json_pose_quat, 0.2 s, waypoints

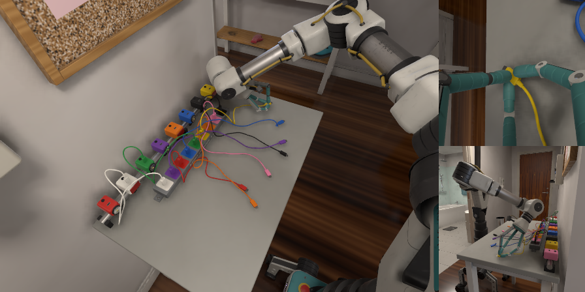R 483 -534 10, -43 -54 -73, 46 56 -69, 6, tips 0 -7 196, 11 2 197, -10 1 197. Base. Camera 277 201 681, 32 -53 -79, -88 -47 -4
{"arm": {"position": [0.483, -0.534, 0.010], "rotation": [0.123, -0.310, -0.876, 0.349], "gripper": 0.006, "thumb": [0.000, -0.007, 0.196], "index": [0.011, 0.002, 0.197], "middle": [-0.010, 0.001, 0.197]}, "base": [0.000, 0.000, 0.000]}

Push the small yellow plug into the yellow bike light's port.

{"arm": {"position": [0.481, -0.535, 0.008], "rotation": [0.132, -0.306, -0.865, 0.376], "gripper": 0.000, "thumb": [0.000, -0.005, 0.196], "index": [-0.003, 0.002, 0.194], "middle": [0.003, 0.001, 0.193]}}
